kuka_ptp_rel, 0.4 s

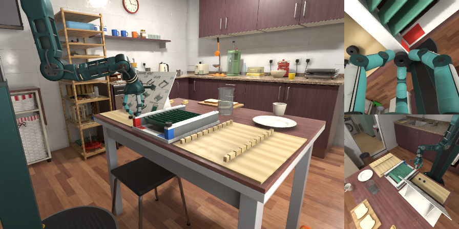R joints 29 -3 104 31 -76 128, 392 -111 90, -1 0 -100, -93 -38 1, 28, tips 0 -23 152, 20 11 152, -19 11 153. Torso joints 794. Base. Camera -55 -935 322, 61 75 -26, 77 -64 -2

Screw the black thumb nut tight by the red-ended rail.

PTP_REL {A1 1.52, A2 9.24, A3 -11.30, A4 6.74, A5 -27.71, A6 -38.68}
GRIP(20.7)
SET_thumb({thumb_x 0.0, thumb_y 4.1, thumb_z 0.0})
SET_index({index_x -3.4, index_y -1.5, index_z 0.2})
SET_middle({middle_x 4.2, middle_y -2.0, middle_z 0.0})
